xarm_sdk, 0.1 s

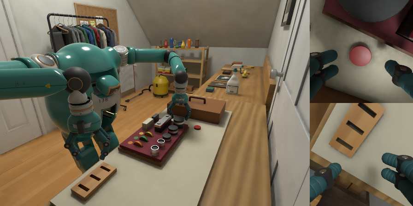R 379 -332 164, 0 0 -100, 78 62 0, 54, tips 0 -36 145, 12 35 146, -12 35 146. L 445 234 60, 0 0 -100, -92 -39 0, 63, tips 0 41 145, 12 -39 146, -12 -39 147. Base. Camera 775 -608 508, -47 80 -37, 87 50 -2
right.set_servo_cartesian([379.5, -332.2, 163.6, 179.8, 0.1, 128.4])
right.set_gripper_position(362)
right.move_thumb(0.0, -35.8, 145.0)
right.move_index(11.5, 35.1, 146.4)
right.move_middle(-11.5, 34.9, 146.3)
left.set_servo_cartesian([444.8, 233.8, 59.8, 180.0, 0.1, -67.1])
left.set_gripper_position(424)
left.move_thumb(0.0, 40.6, 144.9)
left.move_index(11.5, -39.5, 146.1)
left.move_middle(-11.5, -39.3, 146.9)
base.move(0.0, 0.0, 0.0)

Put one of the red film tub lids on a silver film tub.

right.set_servo_cartesian([379.5, -332.2, 163.3, 179.9, 0.1, 128.4])
right.set_gripper_position(363)
right.move_thumb(0.0, -36.1, 145.0)
right.move_index(11.5, 34.6, 146.4)
right.move_middle(-11.5, 34.4, 146.4)
left.set_servo_cartesian([444.8, 235.8, 49.8, 180.0, 0.1, -67.0])
left.set_gripper_position(384)
left.move_thumb(0.0, 35.6, 145.9)
left.move_index(11.5, -34.5, 147.1)
left.move_middle(-11.5, -34.3, 146.9)
base.move(0.0, 0.2, 0.0)
